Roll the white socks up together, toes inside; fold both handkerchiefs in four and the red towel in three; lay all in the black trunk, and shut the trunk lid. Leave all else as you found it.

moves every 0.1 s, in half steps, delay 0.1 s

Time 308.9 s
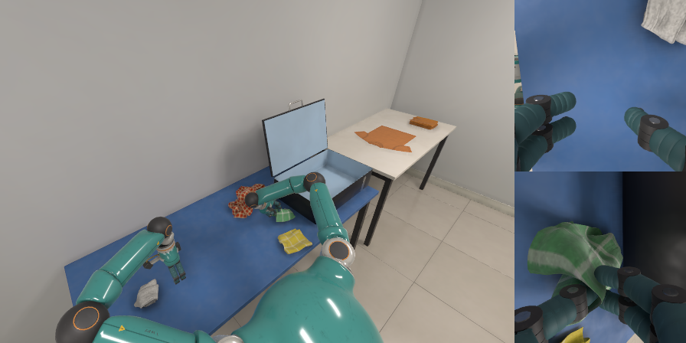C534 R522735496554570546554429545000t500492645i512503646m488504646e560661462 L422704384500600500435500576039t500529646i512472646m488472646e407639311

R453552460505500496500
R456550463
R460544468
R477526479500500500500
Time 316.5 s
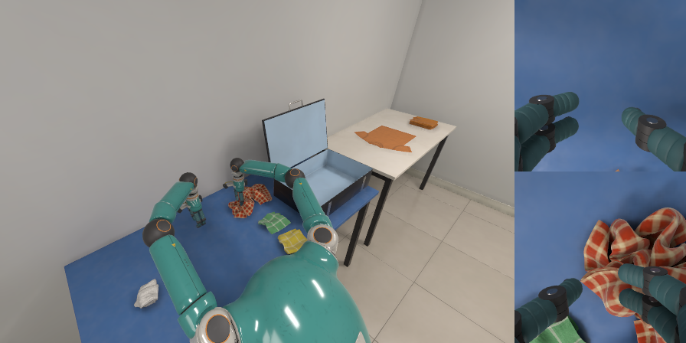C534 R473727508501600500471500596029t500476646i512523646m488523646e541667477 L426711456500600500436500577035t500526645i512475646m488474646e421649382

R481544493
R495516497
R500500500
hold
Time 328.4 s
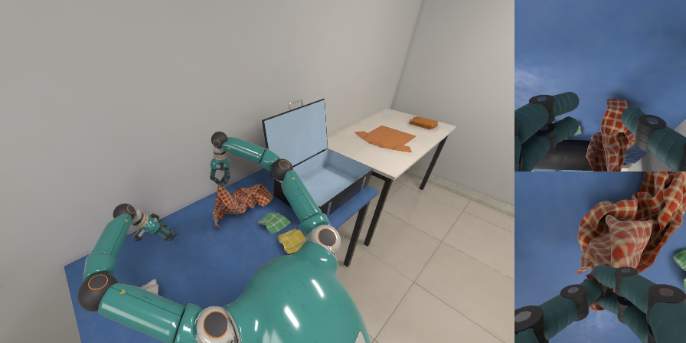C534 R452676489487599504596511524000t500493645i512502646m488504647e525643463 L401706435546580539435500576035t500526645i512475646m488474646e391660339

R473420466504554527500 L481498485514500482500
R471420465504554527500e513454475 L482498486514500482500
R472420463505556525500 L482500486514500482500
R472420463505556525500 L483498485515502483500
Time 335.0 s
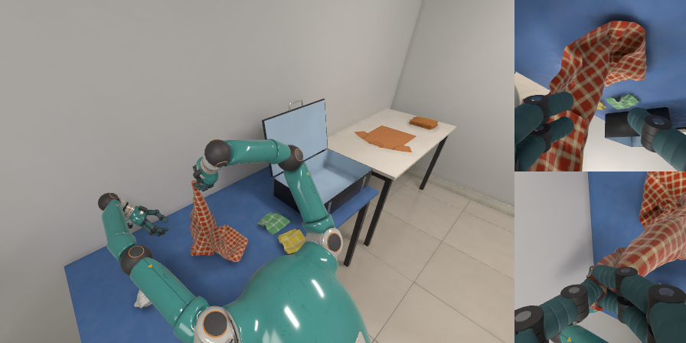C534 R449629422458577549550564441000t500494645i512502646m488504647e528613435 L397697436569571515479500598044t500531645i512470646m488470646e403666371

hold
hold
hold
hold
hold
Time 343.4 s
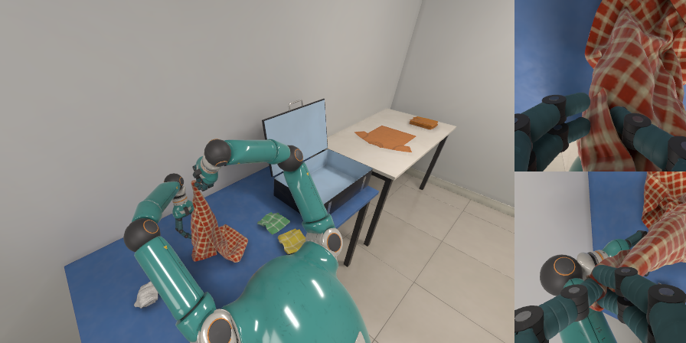C534 R449628422458577549550564441000t500494645i512502646m488504647e527613435 L429699428520595477577500564011t500514646i512485646m488487647e418634368

Lt500495500i500504500m500505500
Lt500495500i500504500m500505500
Lt500495500i500504500m500505500
Lt500495500i500504500m500505500
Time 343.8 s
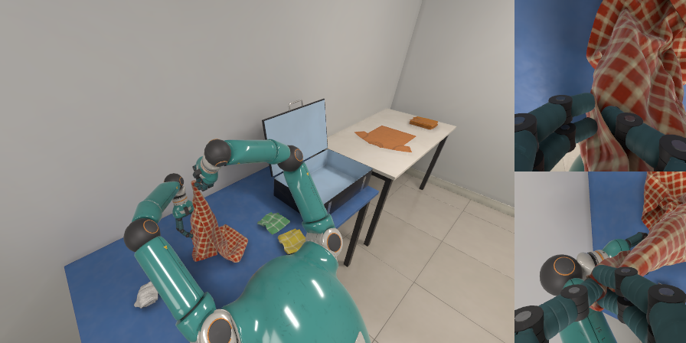C534 R449628422458577549550564441000t500494645i512502646m488504647e527613435 L428699428520595477577500564000t500508646i512489646m488492647e418634368

Lt500495500i500505500m500505500
Lt500494500i500505500m500506500
Li500505500m500507499
L496498500500496500500t500498499i500506500
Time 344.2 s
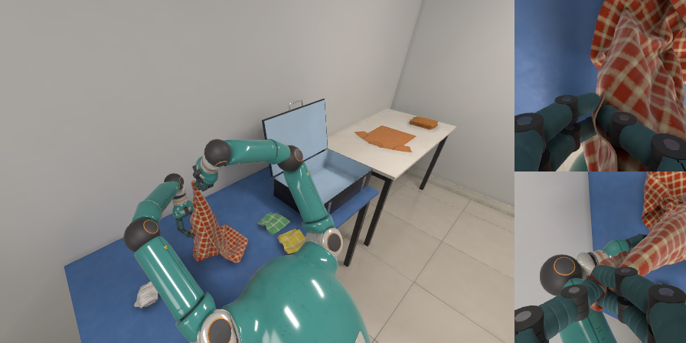C534 R449628422458577549550564441000t500494645i512502646m488504647e527613435 L428699428520595477577500564000t500506647i512492648m488494649e418634368

L485494499500488500500i500507499m500504498
L476490499500480500500t500487494i500509496m500511495e485506490
L472488497500478500500t500474485i500517490m500520489e478512486
L470488498500478500500t500464476i500525484m500528483e482508486
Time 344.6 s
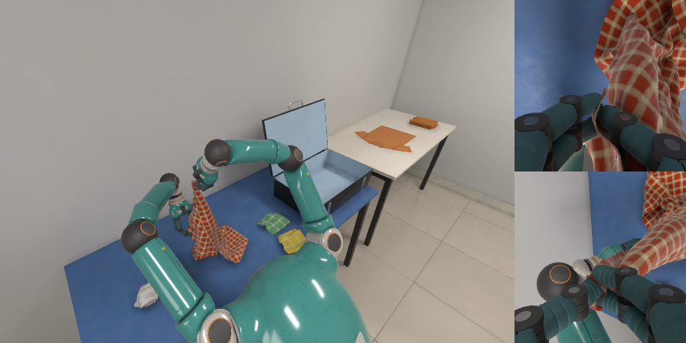C534 R449628422458577549550564441000t500494645i512502646m488504647e527613435 L425698428522595479570500572000t500506647i512495648m488495648e416635366

L470490498500476500500t500464474i500526484m500529482e489504492
L471488499500476500500t500466475e492500489
L470488498500478500500e494500490
L474490498500480500500
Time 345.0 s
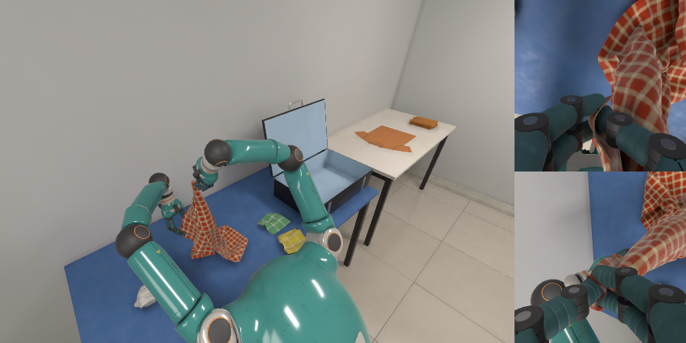C534 R449628422458577549550564441000t500494645i512502646m488504647e527613435 L418695427526595483554500584000t500502646i512496646m488496647e413636363

L485494499
L496498500500496500500
hold
hold
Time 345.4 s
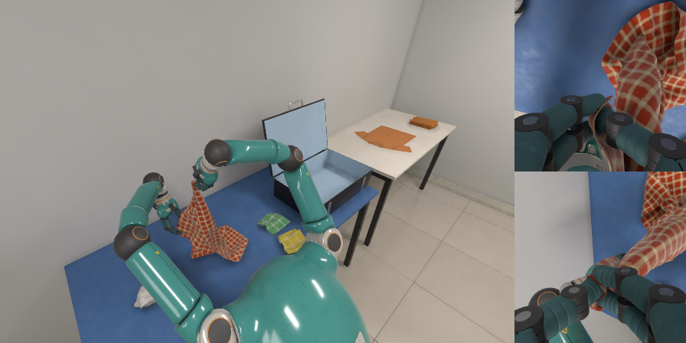C534 R449628422458577549550564441000t500494645i512502646m488504647e527613435 L416694427527595485550500587000t500502645i512496646m488496647e412636363

hold
hold
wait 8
R502502517499502497500 L492480498502486501500
R502502535496502495500 L482462495505470503500
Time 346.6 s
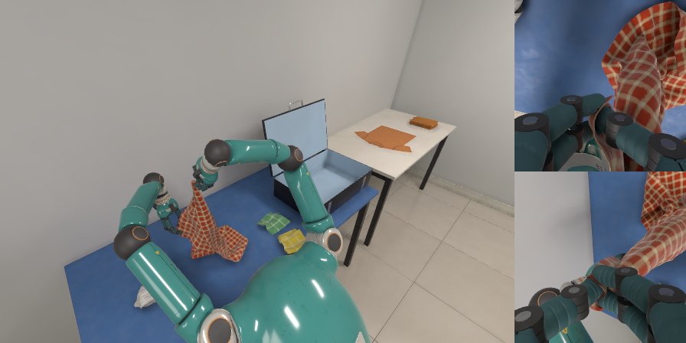C534 R449628422458577549550564441000t500494645i512502646m488504647e527613435 L416694427527595485549500587000t500502645i512496646m488496647e412635362

R503502542492500494500 L476454494507464504500e487488464
R504504540492500494500 L479456493505464503500t500468476
R504504540494500495500 L479456493505462503500
R503504542494500495500 L479454496507464504500e493488469
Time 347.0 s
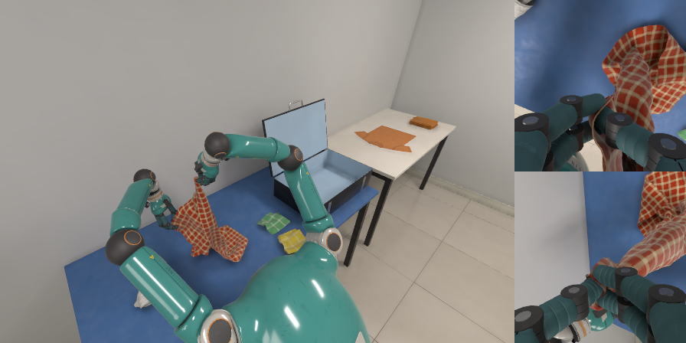C534 R449629430462581545552559438000t500494645i512502646m488504647e528615439 L412686426527596495527497596000t500502645i512496646m488497647e411633356

R503502542494500495500 L479454493505464503500e491494470
R503502542494500495500 L479456493505464503500e492496473
R504504540494500495500 L478456495505464503500e493496474
R504502540494500495500 L478456495506464505500e497492476
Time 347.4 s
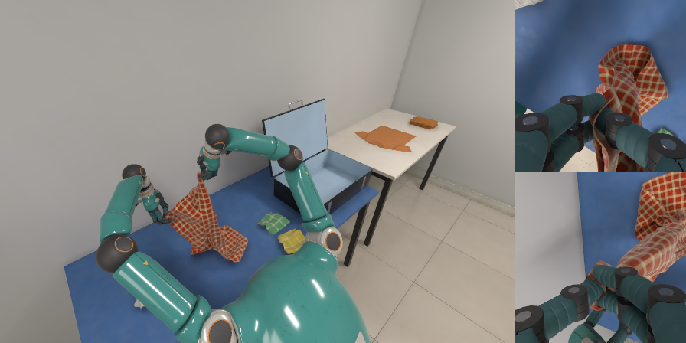C534 R450630439465584541554554436000t500494645i512502646m488504647e529618442 L407676426524597507500493600000t500501645i512496646m488497647e409631350

R503502542493500496500 L479454496506464505500t500469477e499490479
R504504545494502495500 L483452498506464505500e499492484
R506504548494502495500 L487446502507466508500e503490490
R508504554492500494500 L495440509507466513500e512484499
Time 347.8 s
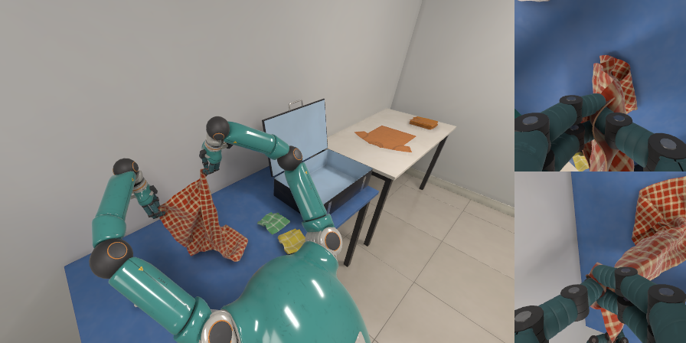C534 R451631449469588537556548433000t500494645i512502646m488504647e529620446 L402665425516597518471487595000t500500644i512496646m488497647e409629345

R511506565492500494500 L503434515505468516500e523480512
R513506570494500495500 L509428521506470519500e533474519
R515506571494500495500 L511424522507470522500
R513504570492500494500 L511424522507470522500
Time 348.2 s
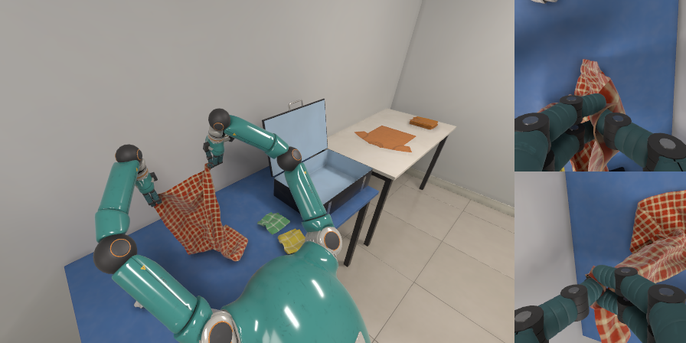C534 R453632461473591532559542431000t500494645i512502646m488504647e529622448 L402652428502597524454479586000t500500644i512496646m488497647e413625347

R514504568492500494500 L511424522505470521500
R511506565494500495500 L509430521505472521500t500471479
R507504542496502495500 L507456513504482513500
R504502513 L503486504502494505500
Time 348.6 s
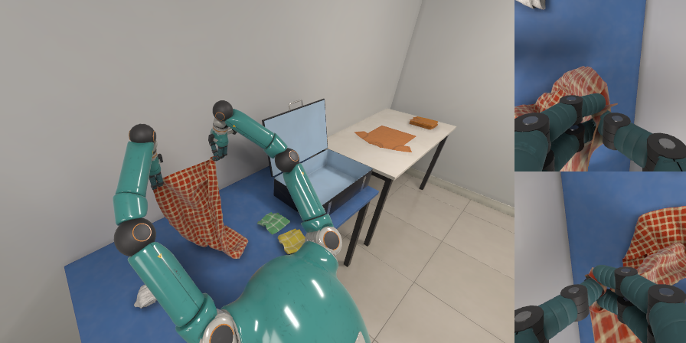C534 R456633478477594526560535428000t500494645i512502646m488504647e526625449 L404634433479594526440467573000t500499643i512496646m488497647e426618355

L496500498
hold
hold
hold
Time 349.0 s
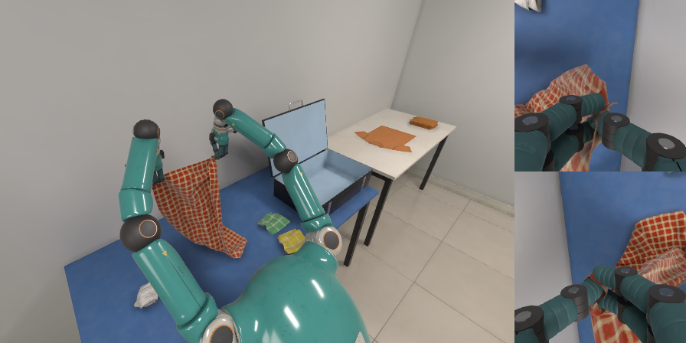C534 R456633478478594526560534428000t500494645i512502646m488504647e526625449 L404634433478594526439466572000t500498643i512495647m488497647e426618355

hold
hold
hold
hold
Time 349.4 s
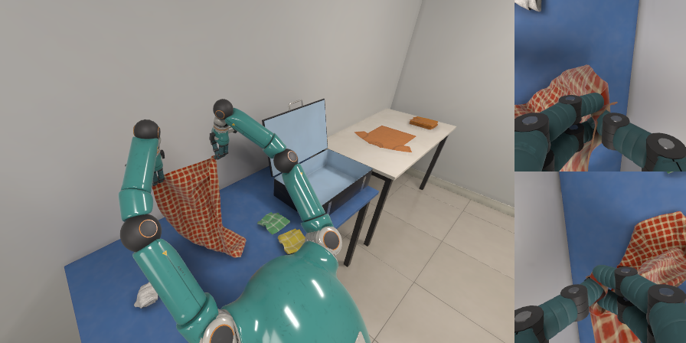C534 R457633478478594526560534428000t500494645i512502646m488504647e526625449 L404634433478594526439466572000t500498643i512495647m488497647e426618355

hold
hold
hold
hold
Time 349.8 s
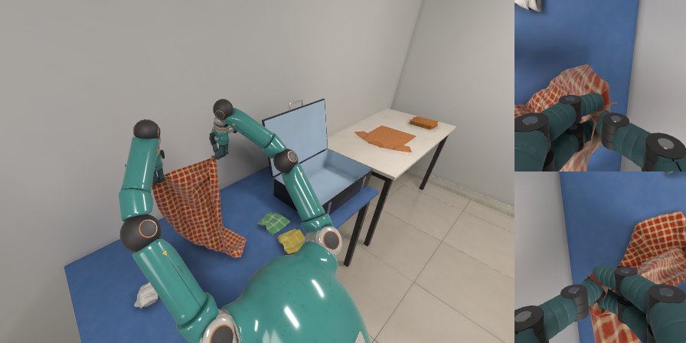C534 R457633478478594526560534428000t500494645i512502646m488504647e526625449 L404634433478594526439466572000t500498643i512495647m488497647e426618355

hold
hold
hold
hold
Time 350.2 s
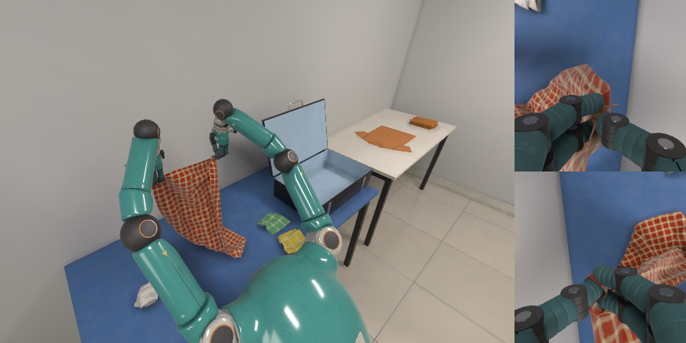C534 R457633478478594526560534428000t500494645i512502646m488504647e526625449 L404634433478594526439466572000t500498643i512495647m488497647e426618355

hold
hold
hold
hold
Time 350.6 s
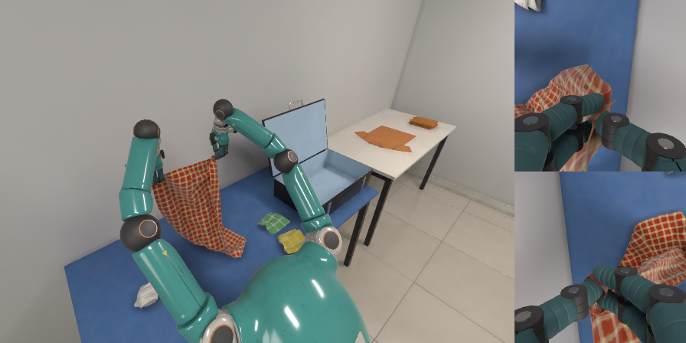C534 R457633478478594526560534428000t500494645i512502646m488504647e526625449 L404634434478594526439466572000t500498643i512495647m488496647e426618355

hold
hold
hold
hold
